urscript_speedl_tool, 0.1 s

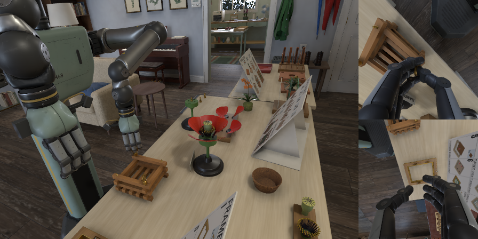R -268 285 359, 0 100 0, 86 0 -52, 20, tips 0 -20 145, 23 18 147, 0 18 146, -23 18 147. L -222 496 697, 4 99 -12, -24 12 96, 0, tips 0 1 143, 23 3 143, 0 -7 147, -23 4 144. Base. Camera 607, -3 48 88, 100 7 0

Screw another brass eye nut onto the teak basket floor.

speedl(in_tool([0.000, 0.000, 0.000, 0.00, 0.00, 0.00]), a=5) # right
rq_move(214) # right
set_thumb([0.000, 0.000, 0.000]) # right
set_index([0.000, 0.000, 0.000]) # right
set_middle([0.000, 0.000, 0.000]) # right
set_ring([0.000, 0.000, 0.000]) # right
speedl(in_tool([-0.009, 0.004, -0.003, -0.35, 0.10, 2.16]), a=5) # left
rq_move(255) # left
set_thumb([0.000, 0.000, 0.000]) # left
set_index([0.000, 0.000, 0.000]) # left
set_middle([0.000, 0.000, 0.000]) # left
set_ring([0.000, 0.000, 0.000]) # left
set_base([0.000, 0.000, 0.00])
